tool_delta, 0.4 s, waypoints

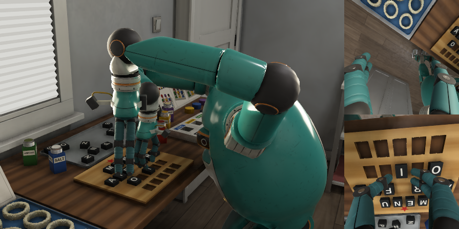R -70 549 1117, 0 100 0, -50 0 -87, 39, tips 0 -28 145, 12 27 147, -12 27 147. L -91 348 749, 0 100 0, -2 0 100, 126, tips 0 75 145, 12 -74 147, -12 -74 147. Base. Camera 606, 1 32 95, 100 -2 0

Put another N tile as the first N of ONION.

R357517481500500506502t500499500i500501500m500501500 L500500500 B500500500
